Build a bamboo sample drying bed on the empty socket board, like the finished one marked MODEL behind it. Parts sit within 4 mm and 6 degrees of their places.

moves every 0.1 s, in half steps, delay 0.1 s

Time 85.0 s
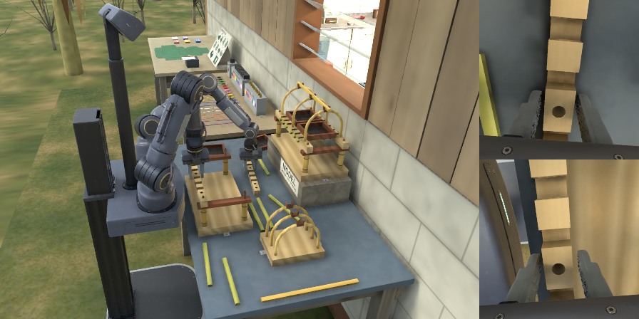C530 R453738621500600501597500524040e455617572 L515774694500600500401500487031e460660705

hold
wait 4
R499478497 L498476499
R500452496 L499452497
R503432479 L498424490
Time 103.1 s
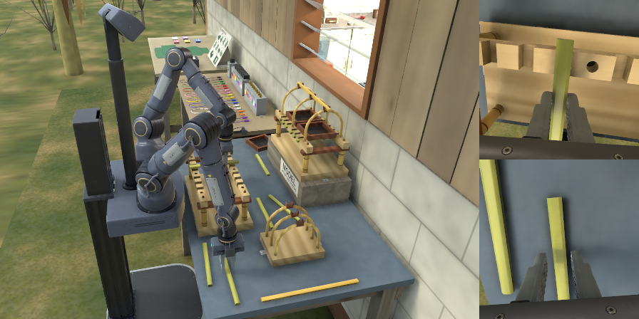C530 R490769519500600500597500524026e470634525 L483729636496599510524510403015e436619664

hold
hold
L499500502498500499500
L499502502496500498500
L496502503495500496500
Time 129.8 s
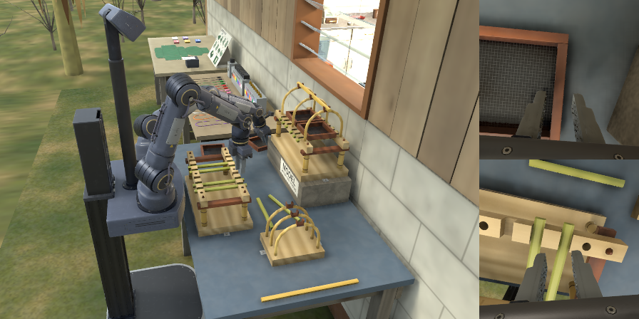C530 R502719605500600501555500417027e453616561 L540766758530594517551499414028e461677712

R534524516500462500500
R534526516501462498500
R534528516501464498500
R533530515500464500500
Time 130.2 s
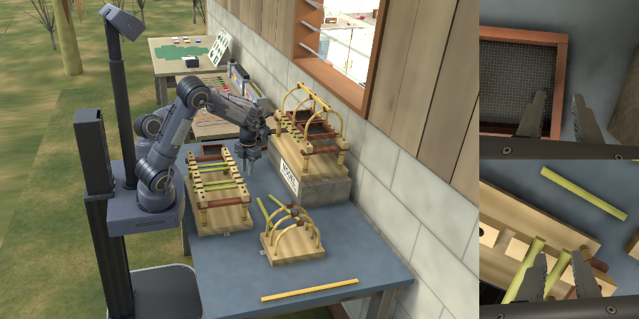C530 R509724609500600501576500435027e461620565 L540766758530594517551499414028e461676712

R533534514500464500500
R535534514501464498500
R535534514501464498500
R533534515500464500500
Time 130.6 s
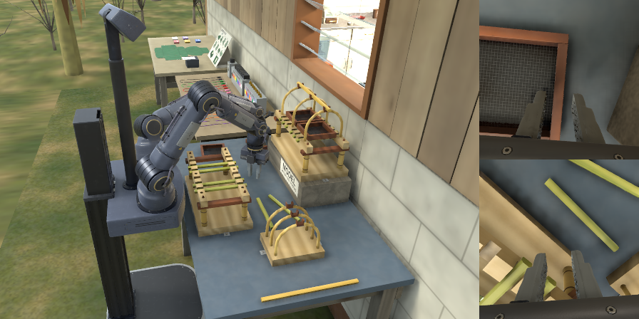C530 R517731613500600501590500457027e470625569 L540766758530594517551499414028e461676712

R533534515500464500500
R534534516501464498500
R534536516501464498500
R535536514500462500500
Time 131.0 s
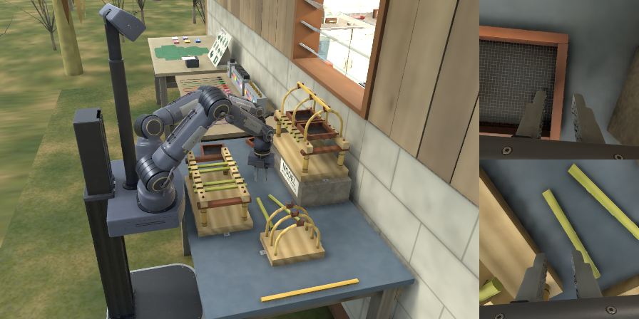C530 R524739616500600500598500483027e479633573 L540766758530594517551499414028e461676712

R533536515500464500500
R533538514501464498500
R533540515501464498500
R535542514500464500500
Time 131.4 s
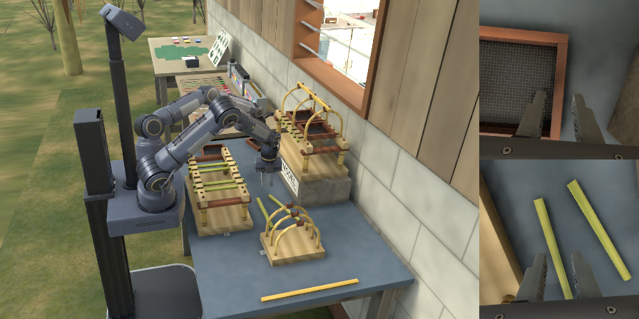C530 R532747620500600500599500510027e486642575 L540766758530594517551499414028e461676712

R534544516500464500500
R534548516501464498500
R534554516503462499500
R530558512501468498500
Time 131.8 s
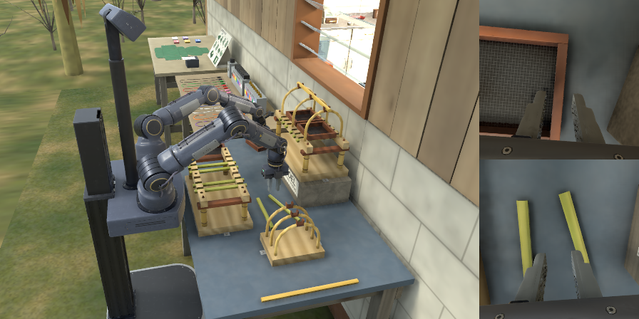C530 R540757624499600500593500537027e493653579 L540766758530594517551499414028e461676712

R521556508500476500500
R511544505500486500500
R504520500
R500504500
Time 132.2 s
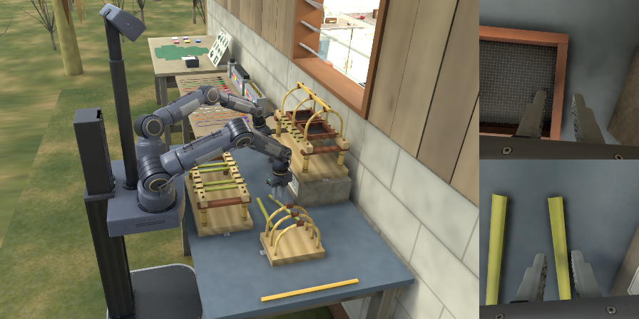C530 R545768626499600500585501553027e498664581 L540766758530594517551499414028e461676712

hold
hold
R496510498501500498500
R495522497
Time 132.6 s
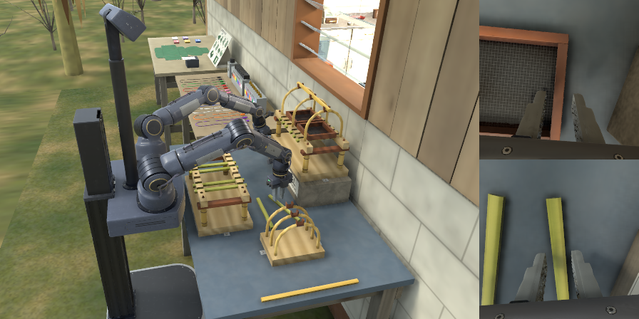C530 R545769627499600500585500553027e499665582 L540766758530594517551499414028e461676712

R496526498
R499522497
R499514497
hold
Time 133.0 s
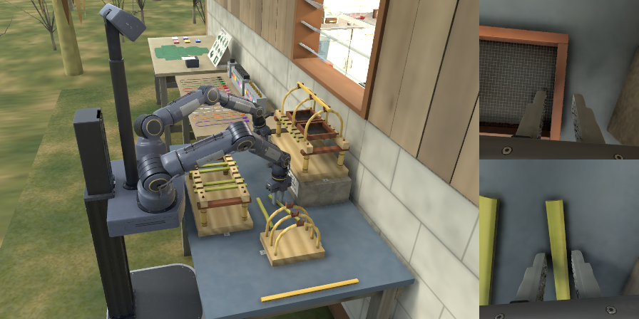C530 R544775626500600500585500553027e499668582 L540766758530594517551499414028e461676712

hold
R498498499501500498473
hold
hold
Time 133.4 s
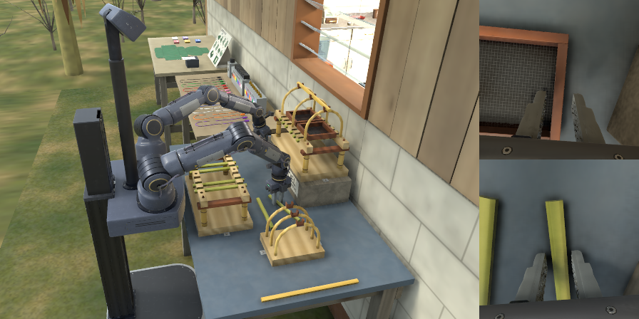C530 R544775626501600501585499553027e499668582 L540766758530594517551499414028e461676712

R499498497
hold
hold
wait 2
R498474499
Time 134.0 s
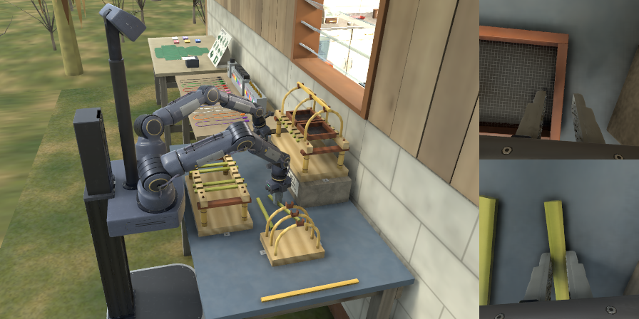C530 R544775626501600501585499553015e499668582 L540766758530594517551499414028e461676712

R498448499
R496418498500502500500
R493404497499506502500
R488392497500510500500
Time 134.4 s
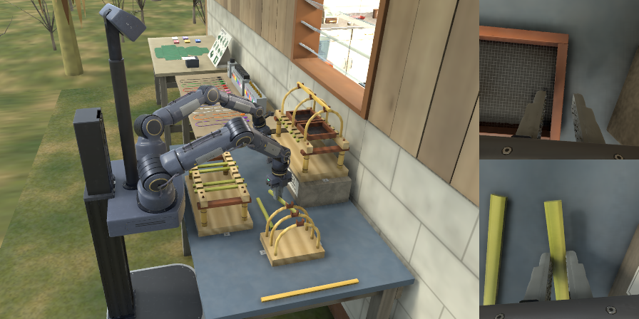C530 R544765626501600501585499553015e497662581 L540766758530594517551499414028e461676712

R482392496500514500500
R473394496500522500500
R467402495499530502500
R462418495499534502500
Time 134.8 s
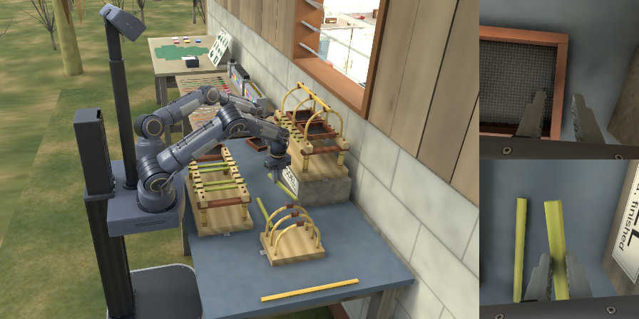C530 R541743626501600501590499543015e490647577 L540766758530594517551499414028e461676712

R461438495499536502500
R461452495500536500500
R459464494500536500500
R459474494500538500500
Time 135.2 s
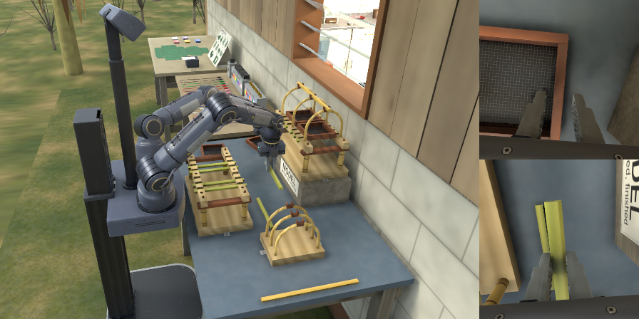C530 R533729626501600500598499519015e482637575 L540766758530594517551499414028e461676712

R461482495500536500500
R461486495500536500500
R458490496500538500500
R458496496499538502500
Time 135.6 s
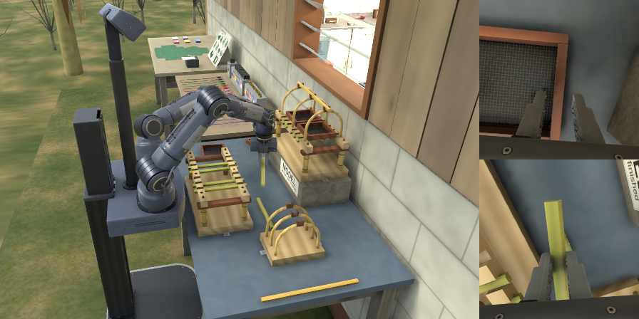C530 R525724625501600500600499491015e475630573 L540766758530594517551499414028e461676712

R459498494499536502500
R461498495500536500500
R459498494500536500500
R459500494502536501500
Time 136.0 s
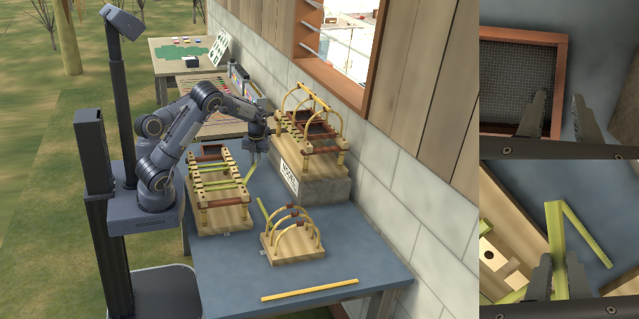C530 R516724624500600500593499464015e470626573 L540766758530594517551499414028e461676712

R461500495502536501500
R461498495500538500500
R459498494500536500500
R458500496500536500500
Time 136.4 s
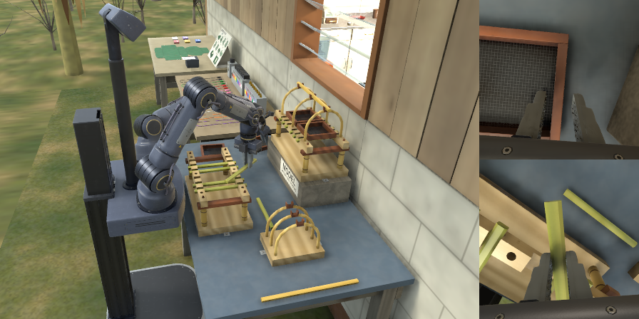C530 R508724623500600500580500440015e464622573 L540766758530594517551499414028e461676712

R461500495499536502500
R461500495500538500500
R459502494500538500500
R458504496500536500500
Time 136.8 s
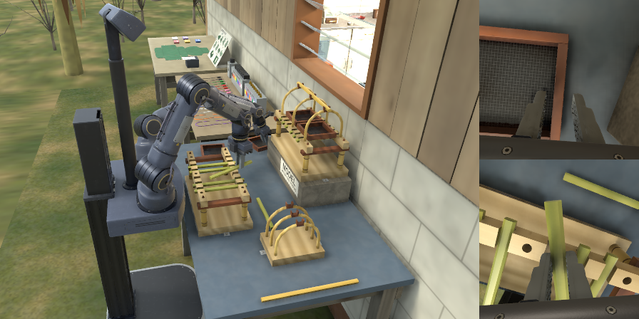C530 R500724623500600500560500420015e459619573 L540766758530594517551499414028e461676712

R458504496500536500500e472490509
R461508495500536500500
R461512495500536500500
R471518495500526500500
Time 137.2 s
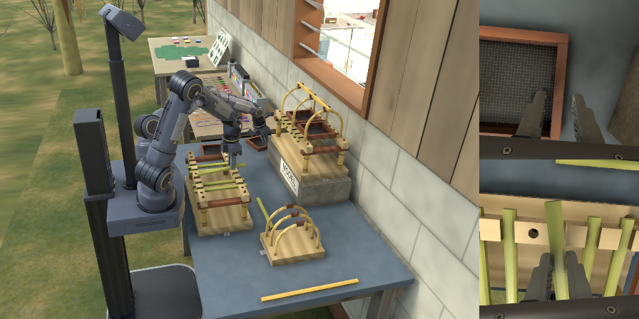C530 R491726622500600500537500407015e453617574 L540766758530594517551499414028e461677712

R482522496502516501500
R490516498
R495506497500502500500
hold
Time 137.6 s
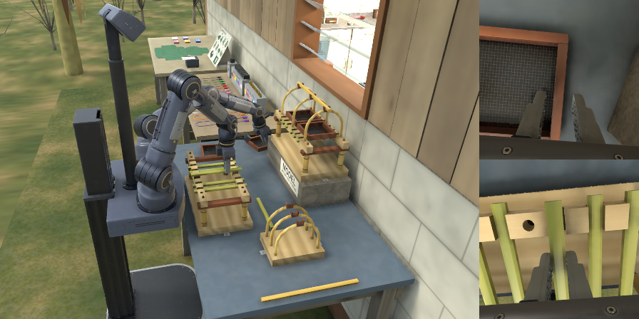C530 R487730622500600500524500403015e452617576 L540766758530594517551499414028e461677712

R499498497
hold
R500502496
R501506494
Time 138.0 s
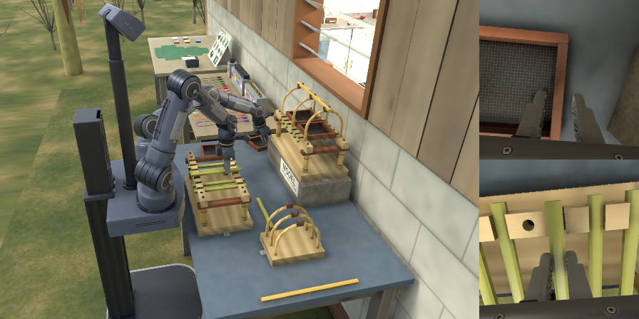C530 R487730622500600500524500403015e452617576 L540766758530594517551499414028e461677712

R500510496
R499510497
R499510497
R499510497
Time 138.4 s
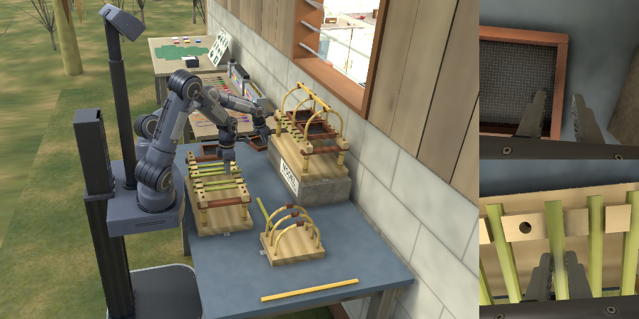C530 R487732621500600500524500403015e452618577 L540766758530594517551499414028e461677712

R499510497
R499510497
R499510497
R496510498
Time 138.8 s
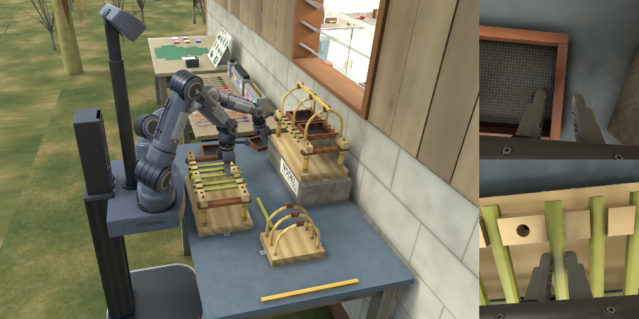C530 R487734621500600500524500403015e454618579 L540766758530594517551499414028e461677712

R496510498501500498500
R499508497
R499504497
R499502497
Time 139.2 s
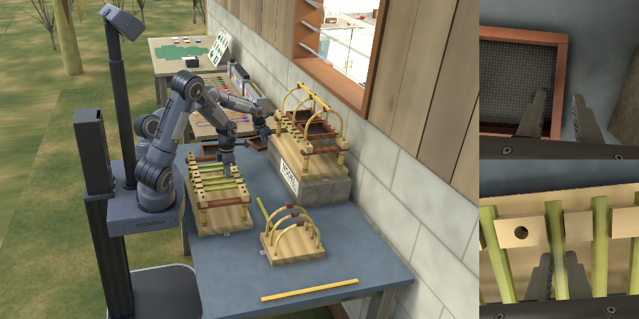C530 R487736621501600500524500403015e454619580 L540766758530594517551499414028e461677712

hold
hold
R499500497500500500510
R499500497500500500509
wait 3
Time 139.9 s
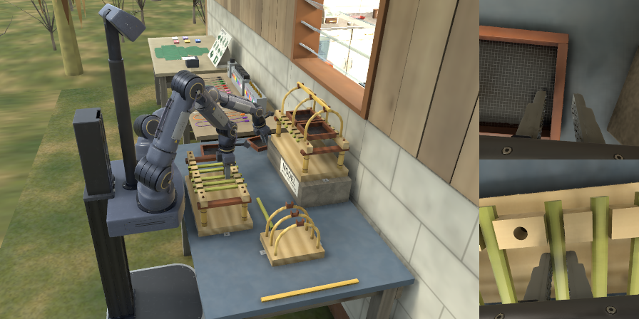C530 R487736621501600500523500403021e454619580 L540766758530594517551499414028e461677712

R499494497
R499474497
R502450496500504500500
R511436490500514500500
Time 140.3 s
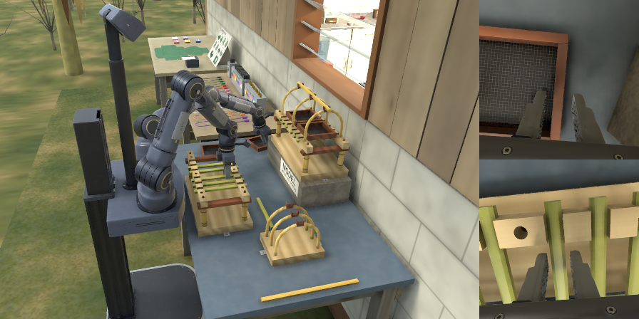C530 R487735621500600500524500403024e454618579 L540766758530594517551499414028e461677712

R524432482500526500503
R532452480500534500500
R537472478500538500500
R538490476500538500500
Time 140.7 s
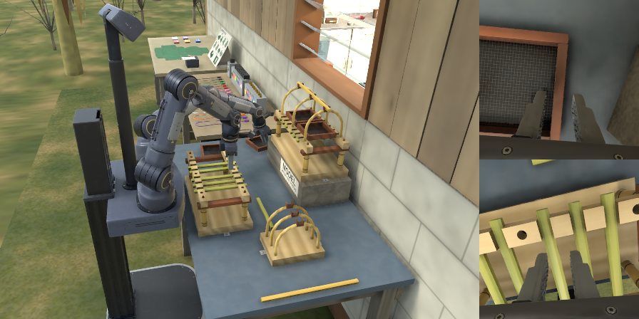C530 R492722618500600500507500400026e450616572 L540766758530594517551499414028e461677712

R536498475500538500500
R535502477500538500500
R535504477500538500500
R535506477501538498500
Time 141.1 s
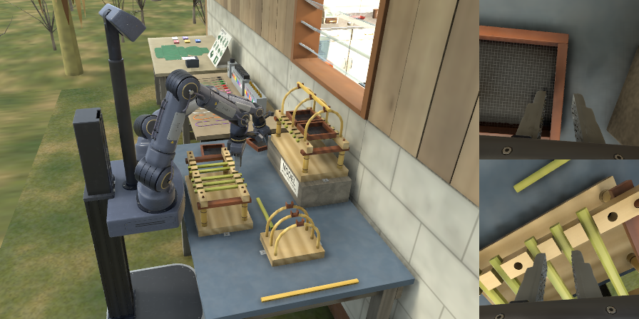C530 R500721614500600500479500402027e451616573 L540766758530594517551499414028e461677712

R536510475501538498500
R536512475500538500500
R535514477500538500500
R535516477500536500500
